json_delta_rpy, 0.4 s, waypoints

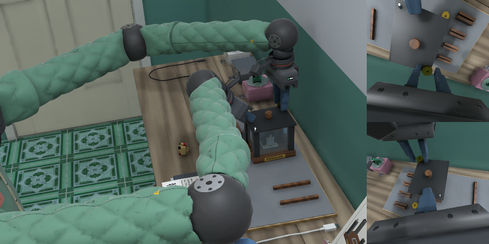R 793 214 928, 61 32 -72, 45 -89 -1, 0. L 898 279 918, 0 1 -100, -15 99 1, 33. Camera 517 -1003 1732, 6 84 -54, 99 -14 -9

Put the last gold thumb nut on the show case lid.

{"right": {"position": {"x": -25.6, "y": 20.4, "z": -9.7}, "rotation": {"roll": -0.8, "pitch": 2.2, "yaw": -17.2}, "grip": 0.36}, "left": {"position": {"x": -0.2, "y": -0.2, "z": -0.6}, "rotation": {"roll": 0.1, "pitch": -0.2, "yaw": 51.7}}}
